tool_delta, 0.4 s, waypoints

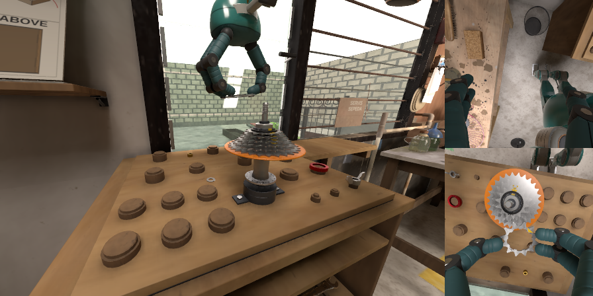R 31 -13 288, 8 100 -3, -83 5 -56, 41, tips 0 -29 130, 12 29 131, -12 29 131. L -419 -180 -101, 0 100 0, 87 0 50, 126, tips 0 75 145, 12 -74 147, -12 -74 147. Base. Head -30 16. Camera 181, 0 27 96, 100 0 0

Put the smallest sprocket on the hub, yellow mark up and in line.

R545488517501505453485t500503499i500497499m500497499 L500500500
